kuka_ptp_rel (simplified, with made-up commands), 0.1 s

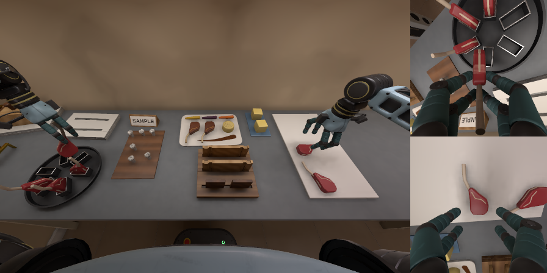R joints 95 78 -96 96 91 -89 -159, 456 -429 102, -1 1 -100, -100 6 1, 59, tips 19 -38 131, 19 37 131, -19 38 131, -19 -38 131. L joints -40 130 2 66 -30 83 38, 439 503 137, -18 -24 -95, 48 83 -30, 16, tips 19 17 130, 19 -15 130, -19 -6 131, -19 4 131. Torso joints 716. Base. Head 0 52. Camera 129 0 530, 62 0 -79, 0 -100 0

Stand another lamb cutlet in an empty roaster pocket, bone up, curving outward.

R: PTP_REL {A1 -0.41, A2 0.06, A3 -0.05, A4 0.11, A5 -0.15, A6 0.45, A7 0.06}
R: GRIP(59.6)
L: PTP_REL {A1 -0.55, A2 0.04, A3 0.12, A4 -0.07, A5 0.03, A6 -0.25, A7 -0.02}
L: GRIP(1.5)
